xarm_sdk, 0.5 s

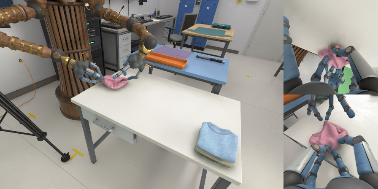R 718 -67 744, 48 70 -53, 27 -69 -67, 0, tips 0 -10 178, 45 0 179, 2 10 178, -48 0 179. L 803 98 757, -38 -31 -87, 88 16 -45, 22, tips 0 21 179, 146 0 157, 0 -21 179, -142 0 161. Base. Camera 1556 -417 1231, -62 54 -57, 63 78 6
right.set_servo_cartesian([717.7, -66.8, 744.4, -128.4, -31.7, -12.0])
right.set_gripper_position(1)
right.move_thumb(0.0, -9.7, 177.6)
right.move_index(45.0, 0.1, 178.7)
right.move_middle(2.1, 10.0, 177.9)
right.move_ring(-47.6, 0.1, 179.4)
left.set_servo_cartesian([802.5, 97.8, 756.6, -152.9, 12.3, 106.8])
left.set_gripper_position(97)
left.move_thumb(0.0, 21.0, 179.3)
left.move_index(145.7, 0.1, 157.3)
left.move_middle(-0.2, -21.0, 178.8)
left.move_ring(-141.6, -0.2, 161.5)
base.move(0.0, 0.0, 0.0)

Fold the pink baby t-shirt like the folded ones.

right.set_servo_cartesian([717.9, -68.5, 744.5, -128.2, -31.7, -12.2])
right.set_gripper_position(2)
right.move_thumb(0.0, 14.4, 161.3)
right.move_index(45.7, 0.1, 179.4)
right.move_middle(-0.3, -24.1, 151.3)
right.move_ring(-47.5, 0.1, 179.3)
left.set_servo_cartesian([815.4, 107.9, 785.0, -153.2, 12.2, 106.2])
left.set_gripper_position(96)
left.move_thumb(0.0, 20.8, 179.2)
left.move_index(145.3, 0.1, 157.9)
left.move_middle(-0.3, -20.8, 178.8)
left.move_ring(-145.6, -0.2, 157.1)
base.move(-0.1, 0.1, 0.0)
